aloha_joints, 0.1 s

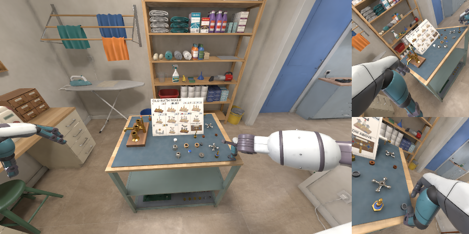R joints 77 79 -100 120 30 -68 102, 532 -471 55, 0 1 -100, 77 -64 0, 16, tips 24 32 133, 26 83 135, 8 54 93. L joints 76 98 -63 127 95 -54 0, 475 422 346, 0 0 -100, -87 50 0, 119, tips 21 14 152, 30 -130 154, 6 -130 154. Torso joints 560. Base. Camera 125 -16 706, 79 -15 -59, -18 -98 0
[1.325, 1.710, -1.097, 2.223, 1.659, -0.951, 0.005, 1.00, 0.021, 0.014, 0.152, 0.030, -0.130, 0.154, 0.006, -0.130, 0.154, 1.350, 1.378, -1.745, 2.088, 0.516, -1.182, 1.777, 0.14, 0.024, 0.032, 0.133, 0.026, 0.083, 0.135, 0.008, 0.054, 0.093, 0.560, 0.000, 0.000, 0.000]

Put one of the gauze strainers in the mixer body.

[1.325, 1.709, -1.097, 2.223, 1.658, -0.953, 0.006, 1.00, 0.021, 0.014, 0.152, 0.030, -0.130, 0.154, 0.006, -0.130, 0.154, 1.336, 1.370, -1.748, 2.079, 0.500, -1.176, 1.790, 0.14, 0.024, 0.033, 0.134, 0.026, 0.084, 0.135, 0.008, 0.055, 0.093, 0.560, 0.000, 0.000, 0.000]
